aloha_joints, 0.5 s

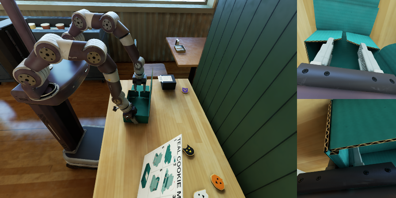R joints -13 49 36 88 14 -18 -3, 493 -107 801, 42 2 -91, -3 100 1, 15. L joints -8 42 35 76 0 27 -83, 488 132 863, 2 0 -100, 100 -1 2, 56. Torso joints 762. Base. Camera 598 -668 1545, -4 72 -69, 100 9 3
[-0.132, 0.726, 0.603, 1.318, 0.004, 0.474, -1.457, 0.60, -0.225, 0.861, 0.620, 1.542, 0.243, -0.317, -0.054, 0.16, 0.762, 0.000, 0.000, 0.000]

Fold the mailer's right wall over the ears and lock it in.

[-0.128, 0.721, 0.599, 1.320, 0.005, 0.481, -1.448, 0.80, -0.231, 0.866, 0.632, 1.541, 0.244, -0.359, -0.051, 0.11, 0.763, 0.000, 0.000, -0.001]
